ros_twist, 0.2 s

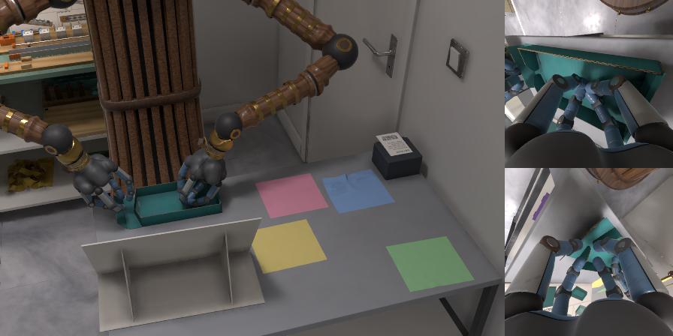R 475 -181 57, 2 47 -88, 3 88 47, 34, tips 0 -29 180, 25 0 179, 0 25 179, -25 0 179. L 476 20 13, -1 -48 -88, -69 64 -34, 0, tips 0 4 171, 14 -2 177, 4 -13 177, -9 -7 172. Base. Camera 1927 -185 1296, -75 21 -62, 28 96 -1

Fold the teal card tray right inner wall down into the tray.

right_twist: {linear: {x: 0.001, y: 0.049, z: 0.003}, angular: {x: 0.00, y: 0.00, z: 0.00}}
right_gripper: {position: 0.020}
right_thumb: {thumb_x: 0.000, thumb_y: 0.012, thumb_z: -0.008}
right_index: {index_x: 0.000, index_y: 0.000, index_z: 0.000}
right_middle: {middle_x: 0.000, middle_y: 0.000, middle_z: 0.000}
right_ring: {ring_x: 0.000, ring_y: 0.000, ring_z: 0.000}
left_twist: {linear: {x: 0.001, y: 0.002, z: -0.001}, angular: {x: 0.00, y: 0.00, z: 0.00}}
left_gripper: {position: 0.000}
left_thumb: {thumb_x: 0.000, thumb_y: 0.000, thumb_z: 0.000}
left_index: {index_x: 0.000, index_y: 0.000, index_z: 0.000}
left_middle: {middle_x: 0.000, middle_y: 0.000, middle_z: 0.000}
left_ring: {ring_x: 0.000, ring_y: 0.000, ring_z: 0.000}
cmd_vel: {linear: {x: 0.000, y: 0.001}, angular: {z: 0.01}}
